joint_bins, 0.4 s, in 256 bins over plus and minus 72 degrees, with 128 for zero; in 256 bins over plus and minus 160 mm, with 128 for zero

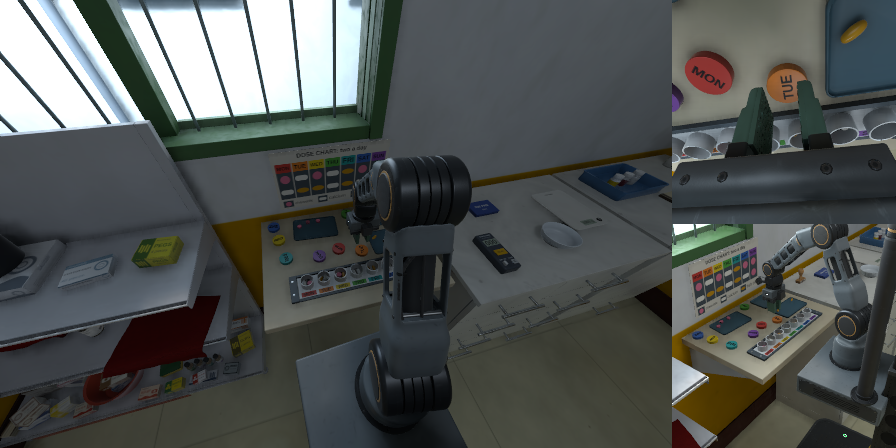R joints 13 22 112 -1 46 -8, 465 -92 64, -1 -1 -100, -6 -100 1, 25. Torso joints 480. Base. Camera 16 142 649, 66 -21 -72, -30 -95 0

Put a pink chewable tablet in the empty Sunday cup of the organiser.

113 148 95 128 141 143 68 128 128 128 128
